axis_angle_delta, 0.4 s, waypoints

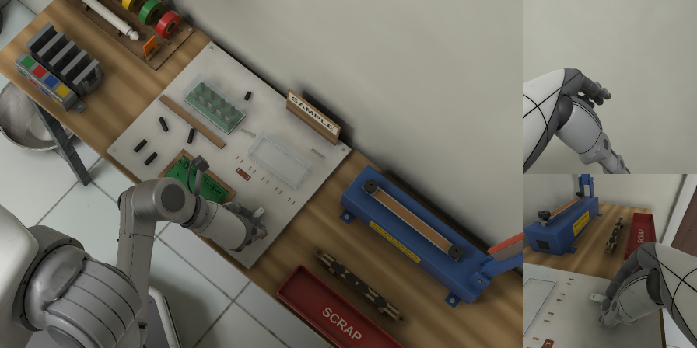R 396 -313 22, 50 -16 -85, -30 -95 0, 0, tips 18 39 122, 19 61 124, 7 48 73, -11 44 65. L 442 56 699, 36 -89 -28, -91 -26 -33, 104, tips 9 10 133, 25 -112 135, 7 -113 135, -11 -113 131. Camera -13 -516 1665, 29 13 -95, 44 -90 1

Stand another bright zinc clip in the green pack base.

right position: 0.0 0.0 0.9; rotation: 0.31 -0.61 0.73 0.7; thumb: 0.0 0.3 -0.1; index: 0.0 -0.3 -0.1; middle: 0.0 0.0 0.0; ring: 0.0 0.0 0.0
left position: 0.0 0.0 0.0; rotation: 0.65 -0.76 0.03 0.1
